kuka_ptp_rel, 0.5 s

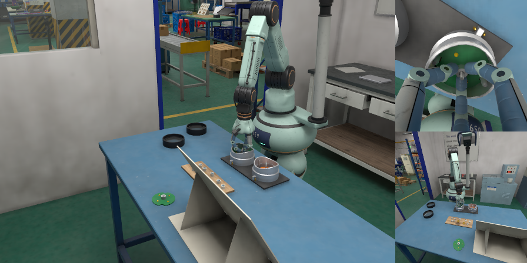R joints -28 24 130 -5 22 121, 322 175 64, -1 0 -100, 2 -100 0, 11, tips 0 -13 145, 13 7 146, -11 7 146. Torso joints 312. Base. Camera 1154 1308 749, -43 -81 -39, -88 47 0

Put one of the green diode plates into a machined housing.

GRIP(20.6)
SET_thumb({thumb_x 0.0, thumb_y -19.5, thumb_z 7.1})
SET_index({index_x 21.9, index_y 12.7, index_z 11.3})
SET_middle({middle_x -22.9, middle_y 11.9, middle_z 11.6})
